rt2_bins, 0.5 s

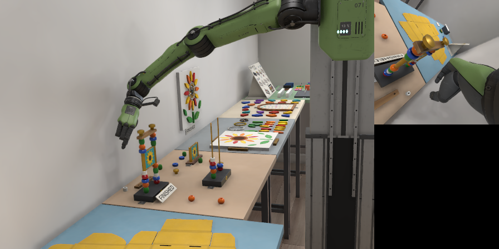R 182 -752 181, 10 -33 -94, 96 29 0, 16, tips 15 25 124, 15 68 126, 6 43 74, -10 40 66. Base. Camera 1429 -110 554, -93 -30 -22, -29 95 -6

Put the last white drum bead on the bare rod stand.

0 128 127 88 128 128 128 214 128 128 128 128 128 128 128 128 128 128 128 128 128 128 128
